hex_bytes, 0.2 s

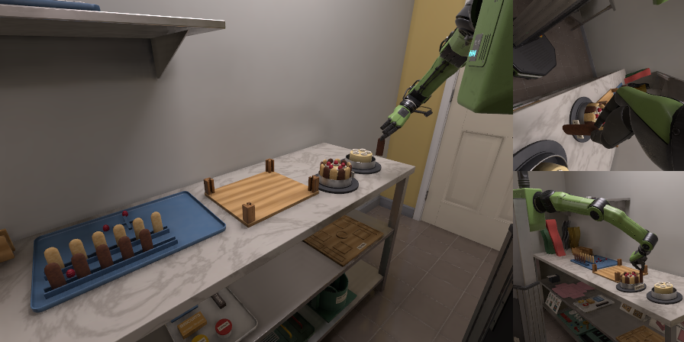R 529 318 1079, -48 82 31, -54 1 -84, 0, tips 15 38 124, 16 58 125, 7 45 63, -10 43 56. Base. Camera 1323, -1 39 92, 100 3 0

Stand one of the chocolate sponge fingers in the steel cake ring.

7BE7338178C28218F4FFF800800800800800800800800800800800800800800800
